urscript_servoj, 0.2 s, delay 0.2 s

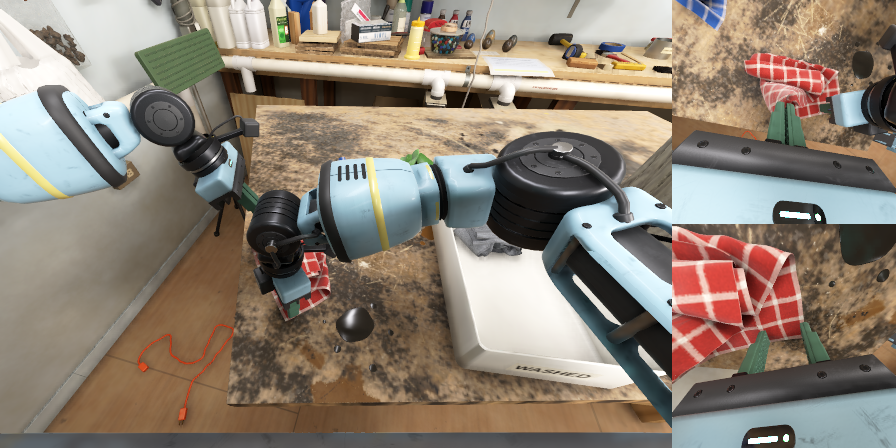R joints 117 -1 -105 90 -86 71 -32, 412 95 22, -4 7 -100, -85 -52 0, 44. L joints 116 44 -88 98 103 -71 -28, 539 148 143, 7 -42 -91, -98 -18 1, 2. Torso joints 424. Base. Head 0 47. Camera 184 0 482, 68 0 -73, 0 -100 0
servoj([2.0337, -0.0176, -1.8371, 1.5632, -1.4937, 1.2312, -0.5591]) # right
rq_move(152) # right
servoj([2.0260, 0.7725, -1.5304, 1.7050, 1.7997, -1.2395, -0.4826]) # left
rq_move(251) # left
set_torso([0.424])
set_base([0.000, 0.000, 0.0000])
set_head([-0.0005, 0.8208])

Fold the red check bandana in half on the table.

servoj([2.0135, -0.0146, -1.8446, 1.5552, -1.5024, 1.2151, -0.5686]) # right
set_base([0.000, 0.000, -0.0001])
set_head([-0.0005, 0.8233])
